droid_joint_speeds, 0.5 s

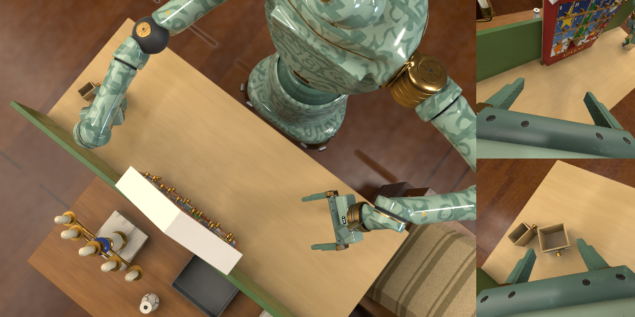R joints 89 25 -82 37 121 -146 -156, 580 -401 81, -41 -38 -83, -69 73 0, 76. L joints 115 81 -96 126 108 -58 21, 500 262 251, 53 -47 -71, -66 -75 0, 110. Torso joints 254. Base. Camera 569 84 1335, -8 -6 -100, -62 79 0

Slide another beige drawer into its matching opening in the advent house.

[-0.07, 0.03, 0.04, 0.03, -0.15, 0.14, -0.13, 0.31, 0.00, 0.00, 0.00, 0.00, 0.00, 0.00, 0.00, 0.00, 0.000, 0.000, 0.000, 0.000]
